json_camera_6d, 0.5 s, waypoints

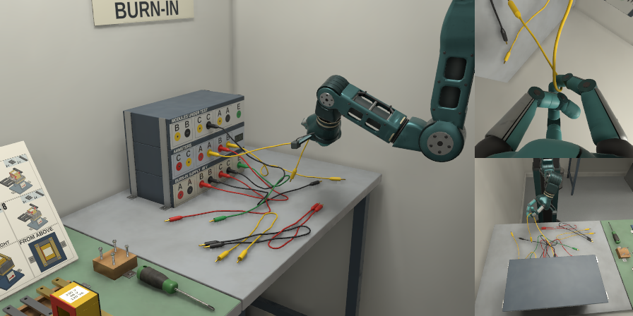R 226 -76 1362, -3 5 100, -2 -100 5, 13, tips 0 30 106, 6 4 150, -6 4 151. Base. Camera 1441, -1 -94 -34
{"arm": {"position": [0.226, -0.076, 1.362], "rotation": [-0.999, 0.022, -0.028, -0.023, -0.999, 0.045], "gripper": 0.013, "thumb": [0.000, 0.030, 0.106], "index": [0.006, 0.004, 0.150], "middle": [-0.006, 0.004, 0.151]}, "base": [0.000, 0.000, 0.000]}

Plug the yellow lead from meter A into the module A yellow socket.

{"arm": {"position": [0.253, -0.108, 1.360], "rotation": [-0.985, -0.052, 0.165, 0.029, -0.990, -0.138], "gripper": 0.000, "thumb": [0.000, 0.030, 0.106], "index": [0.002, 0.002, 0.148], "middle": [-0.002, 0.002, 0.148]}, "base": [0.000, 0.000, 0.000]}
